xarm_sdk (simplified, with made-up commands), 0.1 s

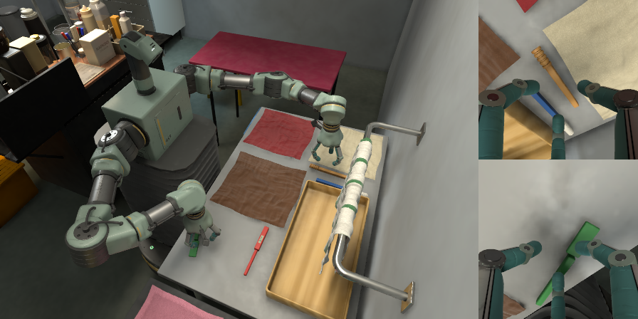R 359 -282 820, 0 0 -100, -96 -28 0, 51, tips 0 -33 146, 29 17 146, -29 17 146. L 666 200 866, 9 0 -100, 8 100 1, 57, tips 0 37 146, 31 -18 146, -32 -18 146. Base. Camera 732 -695 1769, -31 61 -73, 91 42 -4
right.set_servo_cartesian([359.2, -282.2, 819.7, -180.0, 0.2, -73.8])
right.set_gripper_position(302)
right.move_thumb(0.0, -33.2, 146.2)
right.move_index(28.7, 17.0, 146.4)
right.move_middle(-28.8, 16.6, 146.1)
left.set_servo_cartesian([666.0, 200.0, 865.9, 179.6, 5.2, 175.4])
left.set_gripper_position(342)
left.move_thumb(0.0, 37.0, 146.5)
left.move_index(31.4, -17.9, 146.2)
left.move_middle(-31.7, -18.1, 146.2)
base.move(0.0, 0.0, 0.0)

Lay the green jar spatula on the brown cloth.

right.set_servo_cartesian([340.0, -265.8, 824.7, -180.0, 0.3, -72.9])
right.set_gripper_position(303)
right.move_thumb(0.0, -33.8, 146.2)
right.move_index(28.7, 17.1, 146.5)
right.move_middle(-29.0, 16.9, 146.1)
left.set_servo_cartesian([665.9, 200.2, 865.9, 179.6, 5.2, 175.4])
left.set_gripper_position(344)
left.move_thumb(0.0, 36.8, 146.6)
left.move_index(31.2, -17.7, 146.3)
left.move_middle(-31.5, -17.8, 146.3)
base.move(0.1, 0.0, 0.0)
